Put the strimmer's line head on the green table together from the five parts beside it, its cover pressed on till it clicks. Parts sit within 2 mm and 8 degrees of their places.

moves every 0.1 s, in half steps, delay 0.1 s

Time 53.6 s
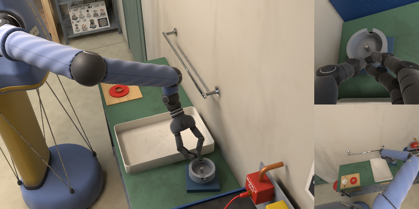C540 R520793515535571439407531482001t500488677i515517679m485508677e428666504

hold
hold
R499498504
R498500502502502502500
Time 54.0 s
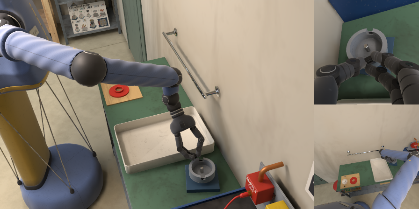C540 R520793515535571439407531482001t500488677i515517679m485508677e429666505

R498500502
R498500500502502502500
R496500503
R498502502
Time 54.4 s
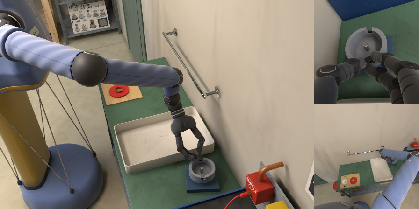C540 R520794515534572440406530484001t500488677i515517679m485507676e429667505

R498502502t500504499i500492497
R498504502
hold
hold
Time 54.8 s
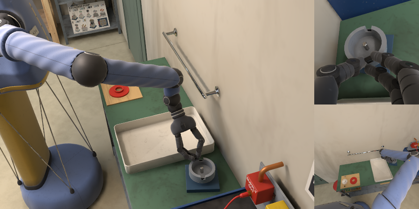C540 R520795515534573440406530484001t500488677i515516679m485507676e429667505

hold
hold
Rt500502499i500496499
Rt500501500i500499500
Rt500498500i500502500m500502500
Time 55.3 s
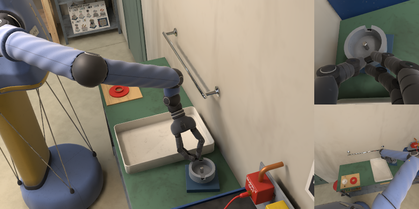C540 R520795515534573440406530484002t500487678i515517679m485507676e429667505

Rt500497500i500503500m500503500
Rt500496499i500504499m500505500
Rt500491499i500507499m500510501
Ri500505500m500512502
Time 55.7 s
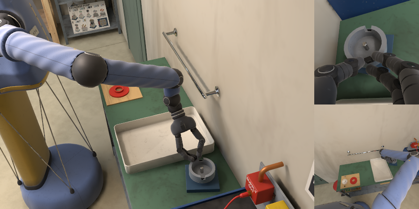C540 R520795515534573440406530484012t500482677i515521678m485512676e429667505

R498496502i500501500
Ri500498500
hold
hold
hold
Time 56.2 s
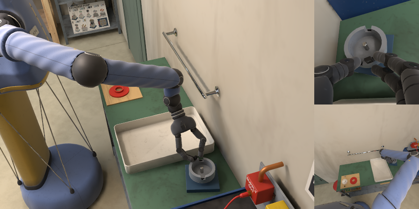C540 R520795515534573440406530484022t500477677i515522678m485521678e429667505

R493478509e500490502
R489460518e498480500
R489456518506502497500e490480489
R489472510511508492500
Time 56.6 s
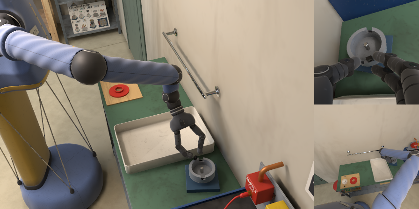C540 R519790517534573440406530483022t500477677i515522678m485521678e429664505

R494482501517512489500
R498488498520514489500t500504500i500496500m500497500
R497492496526516486500t500503499i500498500m500499500
R497492496530518483500t500505498i500496499m500497499
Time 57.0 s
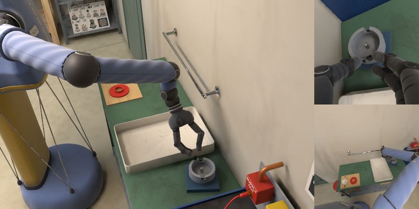C540 R519788517535578448408540499018t500479677i515519678m485520678e422663497

R497492494533522481500t500501500i500499500m500500501
R497492492534522483500t500503499i500498499m500498499
R497494492534522485500t500503499i500497499m500497499
R497494492534522485500t500499500i500500501m500499500
